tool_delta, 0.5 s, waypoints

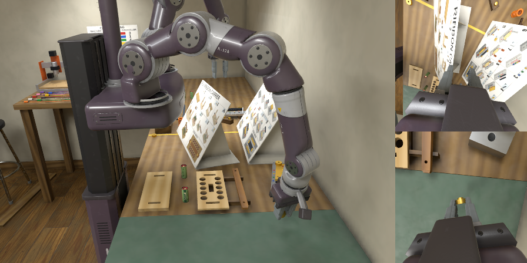R 227 571 737, -5 93 36, 96 -6 28, 22. L 87 300 1356, -1 100 0, 97 1 22, 37. Base. Camera 1488, -1 39 92, 100 3 0

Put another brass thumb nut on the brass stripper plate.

R496499499497460484490 L500500500 B500500500
